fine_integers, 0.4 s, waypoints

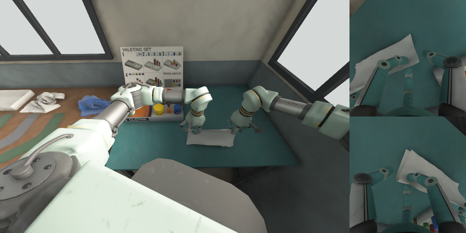R 549 -137 105, -1 0 -100, -37 93 1, 24, tips 0 -44 147, 8 1 144, -8 2 144. L 468 70 104, -1 0 -100, -36 93 1, 24, tips 0 44 147, 8 -2 144, -8 -1 144. Base. Head 22 50. Camera 99 29 653, 59 24 -77, 38 -93 0
54883,-13746,10452,5951,-30791,-77,2381,0,-4385,14657,757,139,14436,-795,189,14438,46807,6997,10387,5718,-30834,-79,2431,0,4397,14651,847,-173,14425,-775,-122,14410,0,0,0,3845,8713

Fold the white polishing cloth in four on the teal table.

57844,-12585,8002,5957,-30829,-59,903,0,-4376,14660,-34,-78,14030,29,-17,14031,49743,8126,7868,5713,-30864,-65,905,0,4401,14656,-64,28,13962,19,51,13968,-4,-2,0,3837,8713
